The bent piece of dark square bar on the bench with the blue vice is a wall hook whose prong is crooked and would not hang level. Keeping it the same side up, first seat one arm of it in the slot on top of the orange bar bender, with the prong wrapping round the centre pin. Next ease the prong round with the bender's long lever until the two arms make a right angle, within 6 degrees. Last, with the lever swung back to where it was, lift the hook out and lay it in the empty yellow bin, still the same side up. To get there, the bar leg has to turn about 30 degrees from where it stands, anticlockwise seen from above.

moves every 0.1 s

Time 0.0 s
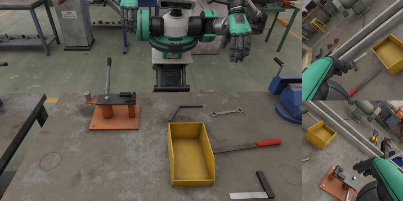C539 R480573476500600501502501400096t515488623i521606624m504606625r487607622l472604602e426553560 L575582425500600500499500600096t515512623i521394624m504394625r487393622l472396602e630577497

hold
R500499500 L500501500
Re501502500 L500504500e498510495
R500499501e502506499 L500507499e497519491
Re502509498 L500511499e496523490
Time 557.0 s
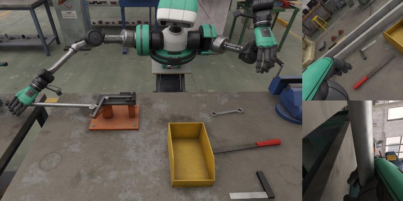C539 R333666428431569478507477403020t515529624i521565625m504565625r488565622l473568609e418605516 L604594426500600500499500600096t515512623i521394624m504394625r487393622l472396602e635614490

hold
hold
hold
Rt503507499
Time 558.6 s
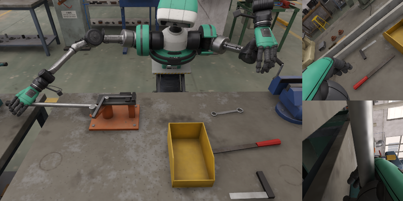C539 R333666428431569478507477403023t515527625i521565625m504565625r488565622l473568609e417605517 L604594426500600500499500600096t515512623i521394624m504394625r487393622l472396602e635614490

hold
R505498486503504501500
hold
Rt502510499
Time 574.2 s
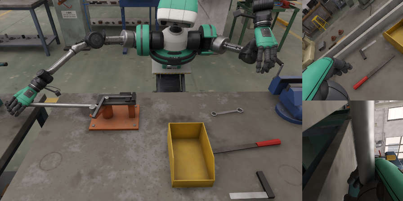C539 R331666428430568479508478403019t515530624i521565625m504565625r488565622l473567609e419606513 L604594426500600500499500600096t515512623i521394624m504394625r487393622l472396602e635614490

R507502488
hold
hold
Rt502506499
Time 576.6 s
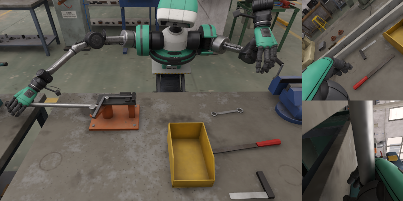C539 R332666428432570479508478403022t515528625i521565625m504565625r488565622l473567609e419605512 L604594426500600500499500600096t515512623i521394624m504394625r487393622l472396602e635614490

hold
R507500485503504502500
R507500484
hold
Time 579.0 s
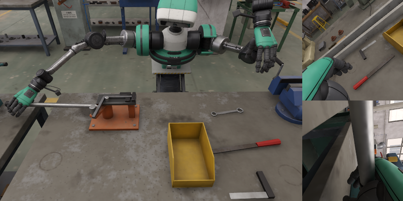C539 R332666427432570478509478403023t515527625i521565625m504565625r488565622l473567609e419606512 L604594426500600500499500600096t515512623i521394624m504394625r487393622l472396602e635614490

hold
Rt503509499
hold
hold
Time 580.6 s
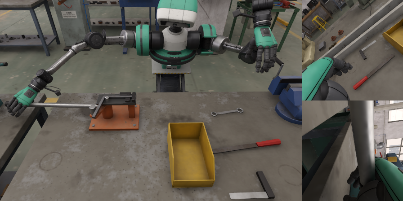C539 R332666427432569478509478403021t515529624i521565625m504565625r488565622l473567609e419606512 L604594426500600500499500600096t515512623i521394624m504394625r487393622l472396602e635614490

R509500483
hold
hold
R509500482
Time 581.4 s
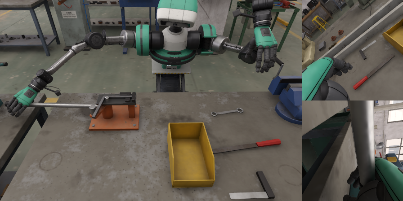C539 R332666427431569477510478403021t515529624i521565625m504565625r488565622l473567609e419606512 L604594427500600499499501600096t515512623i521394624m504394625r487393622l472396602e635614490

hold
hold
hold
hold
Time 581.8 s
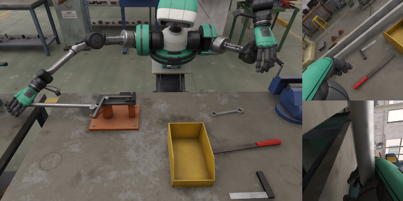C539 R332666427431569477510477403021t515529624i521565625m504565625r488565622l473567609e419606512 L604594427500600499499501600096t515512623i521394624m504394625r487393622l472396602e635614490

hold
hold
R510501483504505500500
Rt501508499
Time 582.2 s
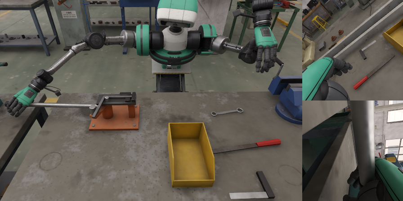C539 R332666427431568477510477403021t516529624i521565625m504565625r488565622l473567609e419607513 L604594427500600499499501600096t515512623i521394624m504394625r487393622l472396602e635614490

R510501483
hold
hold
hold
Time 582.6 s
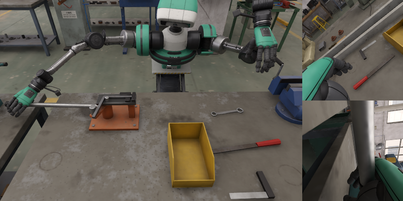C539 R332666427431569476510477403021t515528624i521565625m504565625r488565622l473567609e419607512 L604594427500600499499501600096t515512623i521394624m504394625r487393622l472396602e635614490

hold
hold
hold
Rt502509499
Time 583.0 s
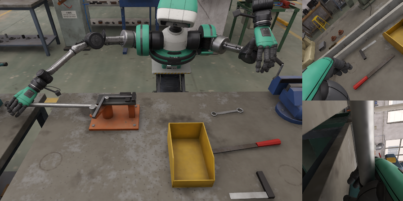C539 R332666427431569476510477403021t515528624i521565625m504565625r488565622l473567609e419607512 L604594427500600499499501600096t515512623i521394624m504394625r487393622l472396602e635614490

hold
hold
hold
hold
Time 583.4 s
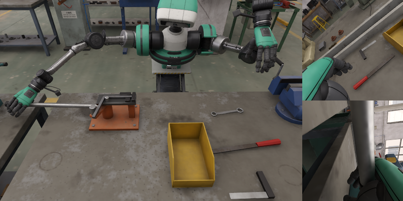C539 R332666427431569476510477403021t515528624i521565625m504565625r488565622l473567609e419607512 L604594427500600499499501600096t515512623i521394624m504394625r487393622l472396602e635614490

hold
R510500483
hold
hold
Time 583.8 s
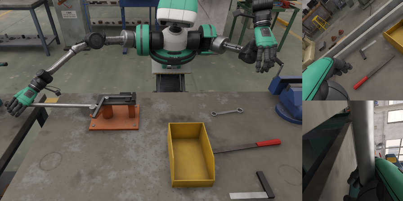C539 R332666427431569477510477403021t515528624i521565625m504565625r488565622l473567609e419606512 L604594427500600500499500600096t515512623i521394624m504394625r487393622l472396602e635614490

hold
hold
hold
hold
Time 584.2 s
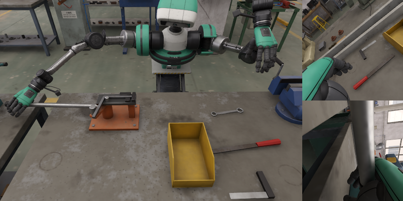C539 R332666427431569477510477403021t515528624i521565625m504565625r488565622l473567609e419606512 L604594427500600500499500600096t515512623i521394624m504394625r487393622l472396602e635614490

Rt503510499
hold
hold
hold
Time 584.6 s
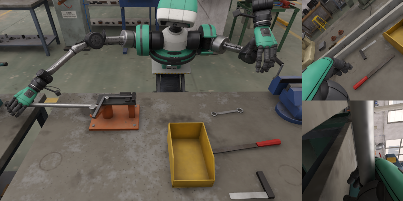C539 R332666427431569477510477403021t515529624i521565625m504565625r488565622l473567609e419606512 L604594427500600499499500600096t515512623i521394624m504394625r487393622l472396602e635614490

hold
R510500482
hold
hold
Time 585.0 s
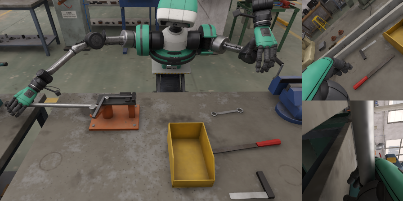C539 R332666427431569477510477403021t515529624i521565625m504565625r488565622l473567609e419607512 L604594427500600499499501600096t515512623i521394624m504394625r487393622l472396602e635614490

Rt503509499
hold
hold
Rt502509499
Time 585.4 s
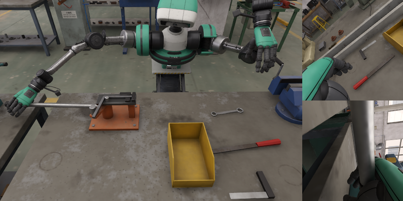C539 R332666427431569476510477403021t515529625i521565625m504565625r488565622l473567609e419607512 L604594427500600499499501600096t515512623i521394624m504394625r487393622l472396602e635614490

hold
hold
hold
hold
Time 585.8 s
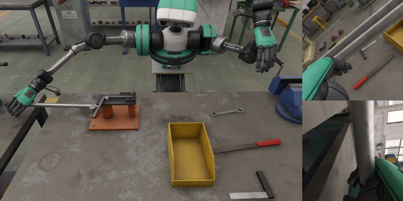C539 R332666427431568476511477403021t515529625i521565625m504565625r488565622l473567609e419607512 L604594427500600499499501600096t515512623i521394624m504394625r487393622l472396602e635614490

hold
hold
hold
Rt501509499
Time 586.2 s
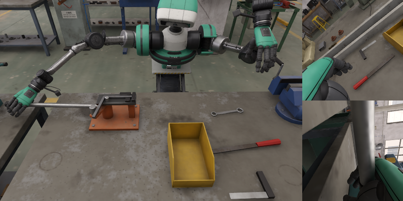C539 R332666427431568476511477403021t515529625i521565625m504565625r488565622l473567609e419607512 L604594427500600499499501600096t515512623i521394624m504394625r487393622l472396602e635614490

hold
hold
hold
hold
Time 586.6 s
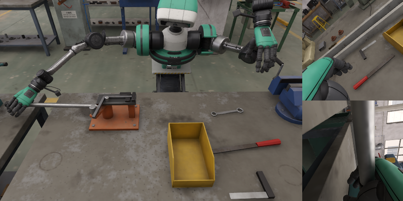C539 R332666427431568476511477403022t515528625i521565625m504565625r488565622l473567609e419607513 L604594427500600499499501600096t515512623i521394624m504394625r487393622l472396602e635614490

hold
hold
hold
hold
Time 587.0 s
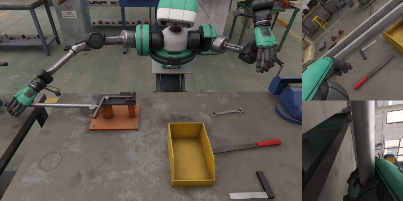C539 R332665427430568476511477403022t515528625i521565625m504565625r488565622l473567609e419607513 L604594427500600499499501600096t515512623i521394624m504394625r487393622l472396602e635614490

Rt501510499
hold
hold
hold
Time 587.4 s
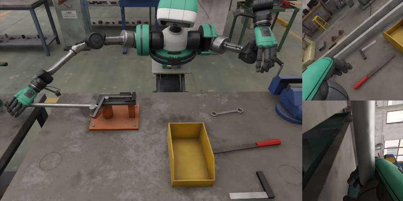C539 R332665427430567476511477403022t515528625i521565625m504565625r488565622l473567609e419607513 L604594427500600499499501600096t515512623i521394624m504394625r487393622l472396602e635614490

hold
hold
Rt501511498
hold
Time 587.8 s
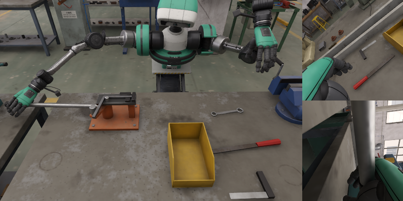C539 R331665427430567476511477403022t515528625i521565625m504565625r488565622l473567609e418607513 L604594427500600499499501600096t515512623i521394624m504394625r487393622l472396602e635614490

Rt501511498
hold
hold
hold
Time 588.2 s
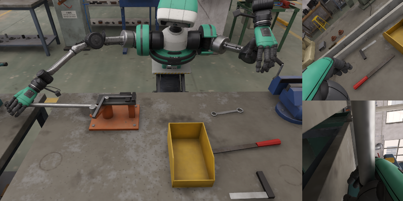C539 R331665427430567476511477403020t515530624i521565625m504565625r488565622l473567609e418607513 L604594427500600499499501600096t515512623i521394624m504394625r487393622l472396602e635614490

hold
hold
hold
R511502484t501508499
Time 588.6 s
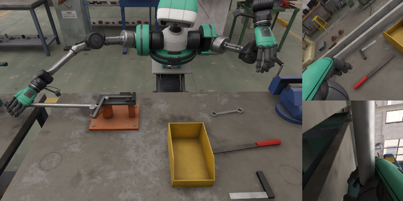C539 R331665427430567476510476403020t515530624i521565625m504565625r488565622l473567609e418607513 L604594427500600499499501600096t515512623i521394624m504394625r487393622l472396602e635614490

hold
hold
Rt500508499
hold
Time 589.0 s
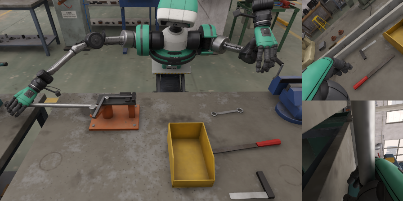C539 R331665427430567476510477403020t515530624i521565625m504565625r488565622l473567609e418607513 L604594427500600499499501600096t515512623i521394624m504394625r487393622l472396602e635614490

hold
hold
Rt501507499
R510501484t501507500
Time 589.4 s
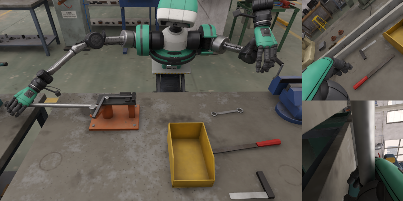C539 R332666427431568476510477403020t514529624i521565625m504565625r488565622l473567609e419607513 L604594427500600499499501600096t515512623i521394624m504394625r487393622l472396602e635614490

hold
hold
Rt502509499
hold
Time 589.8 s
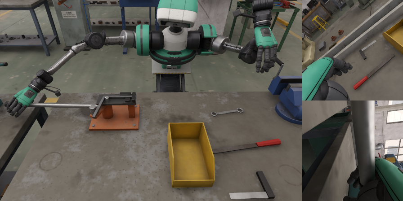C539 R332666427431568476510477403023t514527625i521565625m504565625r488565622l473567609e419607513 L604594427500600500499500600096t515512623i521394624m504394625r487393622l472396602e635614490

Rt502510498
hold
Rt502509499
Rt502509499
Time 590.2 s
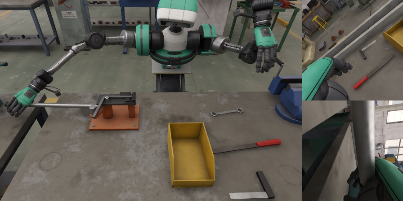C539 R332666427431568476510477403021t515529624i521565625m504565625r488565622l473567609e419607512 L604594427500600500499500600096t515512623i521394624m504394625r487393622l472396602e635614490

hold
hold
hold
hold
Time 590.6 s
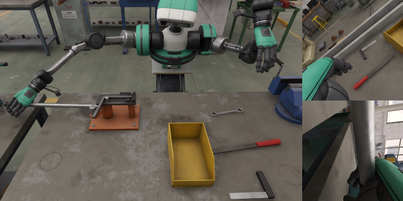C539 R332666427431568477510477403021t515529624i521565625m504565625r488565622l473567609e419607512 L604594427500600500499500600096t515512623i521394624m504394625r487393622l472396602e635614490

hold
hold
Rt503509499
hold
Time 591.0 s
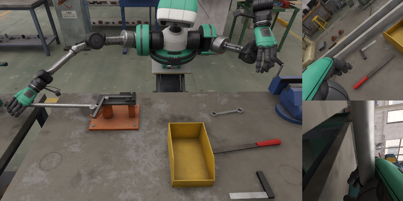C539 R332666427431568477510477403021t515529624i521565625m504565625r488565622l473567609e419607512 L604594427500600500499500600096t515512623i521394624m504394625r487393622l472396602e635614490

hold
R510501484t502509499
hold
hold
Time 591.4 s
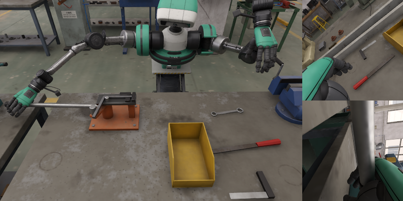C539 R332666427431569477510477403021t515529624i521565625m504565625r488565622l473567609e419607512 L604594427500600500499500600096t515512623i521394624m504394625r487393622l472396602e635614490

hold
hold
hold
hold
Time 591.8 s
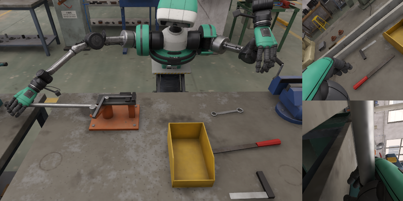C539 R332666427431569477510478403021t515529624i521565625m504565625r488565622l473567609e419606512 L604594426500600500499500600096t515512623i521394624m504394625r487393622l472396602e635614490

hold
hold
R510500483
Rt503508499
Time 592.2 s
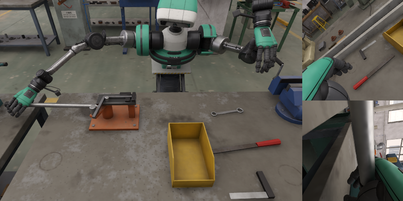C539 R332666427432569477510478403021t514529624i521565625m504565625r488565622l473567609e419606511 L604594426500600500499500600096t515512623i521394624m504394625r487393622l472396602e635614490

hold
hold
hold
hold
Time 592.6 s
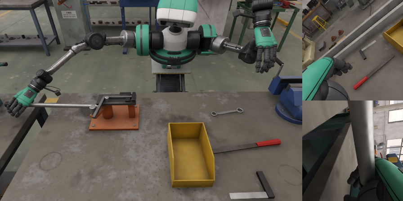C539 R332666427432570477510478403020t514529624i521565625m504565625r488565622l473567609e420606511 L604594426500600500499500600096t515512623i521394624m504394625r487393622l472396602e635614490

Rt504507499
hold
hold
hold
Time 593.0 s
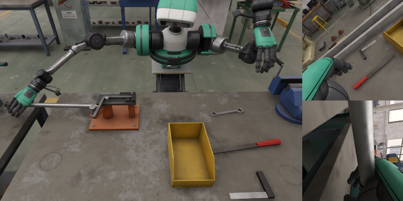C539 R332666427432570477510478403020t515530624i521565625m504565625r488565622l473567609e420606511 L604594426500600500499500600096t515512623i521394624m504394625r487393622l472396602e635614490

Rt504506500
hold
hold
hold
